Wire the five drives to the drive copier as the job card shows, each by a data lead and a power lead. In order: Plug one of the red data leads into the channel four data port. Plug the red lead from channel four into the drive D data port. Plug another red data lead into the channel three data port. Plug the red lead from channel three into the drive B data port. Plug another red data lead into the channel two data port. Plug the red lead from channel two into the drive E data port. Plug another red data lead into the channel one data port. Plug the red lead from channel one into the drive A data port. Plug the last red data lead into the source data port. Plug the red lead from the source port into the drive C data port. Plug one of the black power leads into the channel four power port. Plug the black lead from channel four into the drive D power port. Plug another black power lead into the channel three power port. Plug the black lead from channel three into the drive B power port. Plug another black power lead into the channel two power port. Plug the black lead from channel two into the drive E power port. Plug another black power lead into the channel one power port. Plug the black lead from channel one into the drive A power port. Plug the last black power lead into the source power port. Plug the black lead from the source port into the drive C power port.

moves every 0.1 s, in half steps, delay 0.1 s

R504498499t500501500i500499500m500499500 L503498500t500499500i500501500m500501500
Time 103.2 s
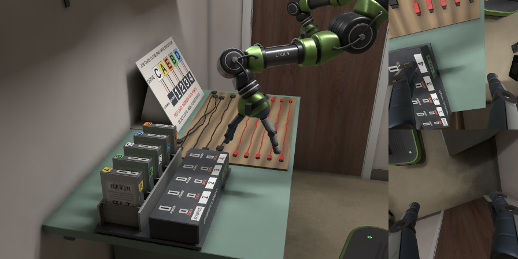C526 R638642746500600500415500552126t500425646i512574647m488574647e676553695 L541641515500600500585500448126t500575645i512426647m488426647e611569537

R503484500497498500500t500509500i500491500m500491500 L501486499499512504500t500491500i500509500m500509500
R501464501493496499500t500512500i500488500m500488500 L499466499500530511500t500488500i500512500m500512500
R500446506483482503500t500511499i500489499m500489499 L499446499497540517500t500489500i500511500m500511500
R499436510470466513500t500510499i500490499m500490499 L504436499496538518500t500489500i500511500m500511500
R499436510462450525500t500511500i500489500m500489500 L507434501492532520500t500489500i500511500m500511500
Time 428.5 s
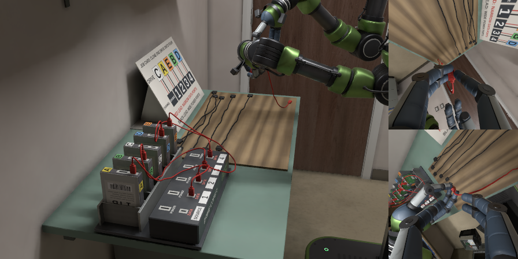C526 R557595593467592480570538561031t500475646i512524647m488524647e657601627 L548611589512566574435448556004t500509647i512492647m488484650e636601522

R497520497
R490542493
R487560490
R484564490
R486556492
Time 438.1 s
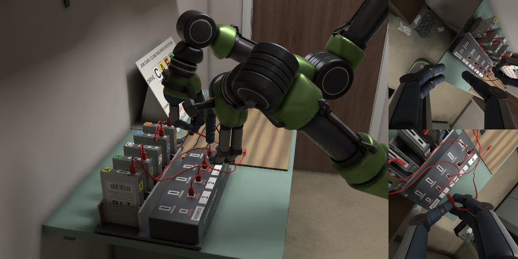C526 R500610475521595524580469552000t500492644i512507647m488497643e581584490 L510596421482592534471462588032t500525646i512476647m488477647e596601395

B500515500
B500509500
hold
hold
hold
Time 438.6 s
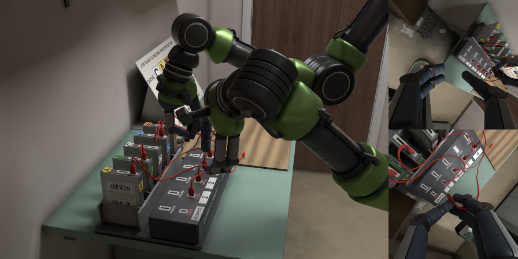C526 R498610468521595524580469552000t500492644i512507647m488497643e579584483 L508596414482592534471462588032t500525646i512476647m488477647e594601388

hold
hold
hold
hold
hold
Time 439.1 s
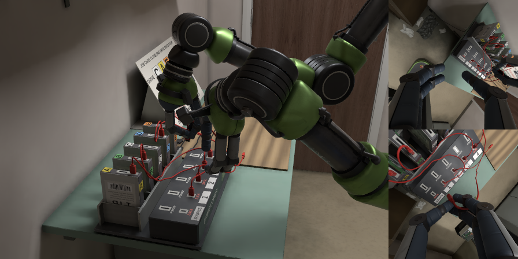C526 R498610468521595524580469552000t500492644i512507647m488497643e579584483 L508596414482592533470462588032t500525646i512476647m488477647e594601388

hold
hold
R497478475499500504500
R489466448499500507500
R485494435
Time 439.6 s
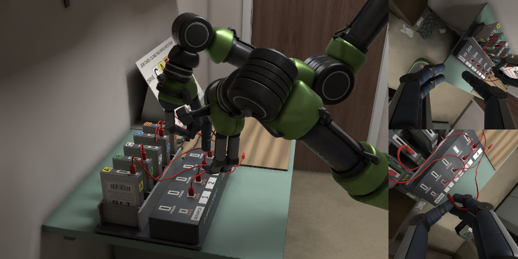C526 R498609468521595524580470552000t500492644i512507647m488497643e578584482 L508595414482592533471462588032t500525646i512476647m488477647e594601388

R486544442499500501500
R491592461500500497500
R494616477501500496500t500517491i500481491m500491495
R498626493t500521488i500478489m500488493
R501628499t500524485i500475486m500485491
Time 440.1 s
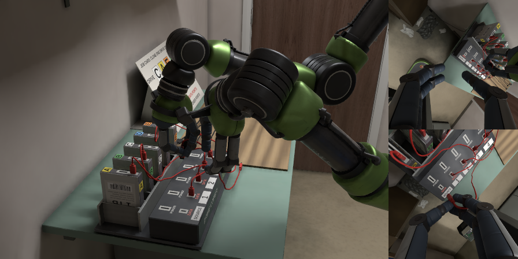C526 R495618457520595524580470552000t500492644i512507647m488497643e577582478 L508596414482592534470462588032t500525646i512476647m488477647e594601388

R504622501t500527482i500472484m500483489
R504612501499500501500t500530479i500469482m500481487
R504594501t500532476i500467479m500479485
R503574503
R503546503
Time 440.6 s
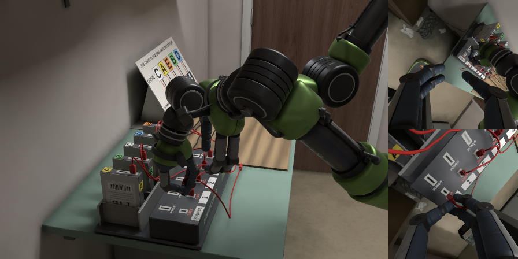C526 R495644457521595524580469552000t500494642i512508647m488495642e580584479 L508595414481592533471462588032t500525646i512476647m488477647e594601388

Rt500530479i500468481m500482488
Rt500525484i500472484m500486491
Rt500520488i500476487m500490494
R503498500t500515492i500481491m500494497
Rt500514494i500482492m500495498
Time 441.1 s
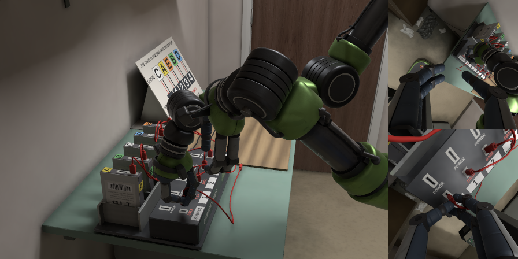C526 R495648457521595524580469552000t500494643i512508647m488495642e580584479 L508596414482592533470462588032t500525646i512476647m488477647e594601388

Rm500494497
hold
L504498504
hold
hold
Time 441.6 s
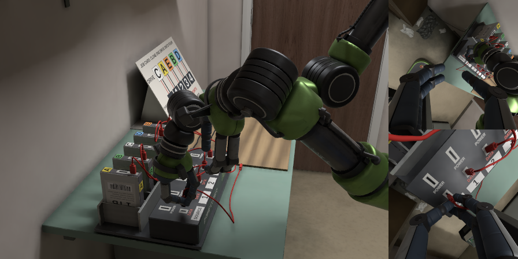C526 R495648457521595524580470552000t500493644i512508648m488496643e580584479 L509595414482592533470462588032t500525646i512476647m488477647e594601388

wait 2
R503502503496500499500
R503506503494500497500
R503510503493500496500
R503510503491500497500
R501510501
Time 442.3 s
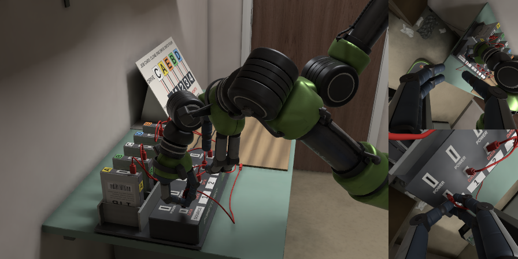C526 R495649457522595522580470553000t500493644i512508648m488496643e579584479 L509595414482592533470462588032t500525646i512476647m488477647e594601388

R501508501
R503508500
R503508500
hold
Rt500517491i500480490m500491495
